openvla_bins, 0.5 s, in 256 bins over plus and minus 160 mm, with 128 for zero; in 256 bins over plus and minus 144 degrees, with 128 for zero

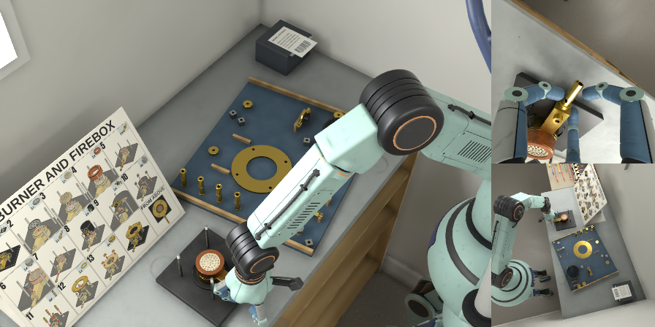R 6 286 1316, -2 56 83, -60 66 -46, 32, tips 0 -23 132, 20 12 133, -22 13 133. Base. Camera 1229, 0 -62 -78

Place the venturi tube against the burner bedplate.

131 115 111 130 126 130 57 128 128 128 128 128 128 131 126 128 128 128 128
